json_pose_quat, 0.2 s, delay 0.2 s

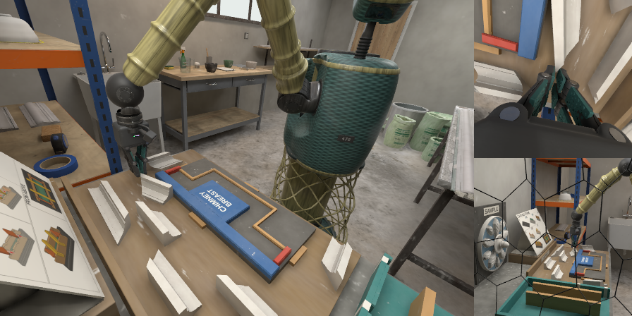R 546 -680 71, 0 -1 -100, 82 -57 1, 7. Camera 1048 -313 447, -86 -11 -49, -18 98 8
{"arm": {"position": [0.546, -0.680, 0.071], "rotation": [0.003, 0.886, 0.464, 0.000], "gripper": 0.007}}

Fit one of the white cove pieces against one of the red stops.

{"arm": {"position": [0.546, -0.681, 0.100], "rotation": [0.004, 0.886, 0.464, 0.000], "gripper": 0.034}}
